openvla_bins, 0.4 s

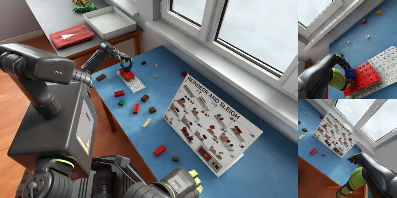R 67 252 493, 2 66 75, 78 -48 40, 96, tips 15 -12 123, 21 106 124, 4 106 125, -13 107 122, -28 104 102. L -155 -223 1281, 6 66 75, -81 46 -35, 27, tips 15 -24 125, 24 -66 126, 6 -67 125, -10 -43 56, -22 -42 51. Base. Camera 875, -2 -66 -75

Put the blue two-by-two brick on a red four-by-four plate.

128 128 128 128 128 128 255 128 128 128 128 128 128 128 128 128 128 128 128 128 128 128 128 128 128 128 128 128 104 127 135 129 128 121 129 128 122 129 128 129 130 128 129 130 128 128 128
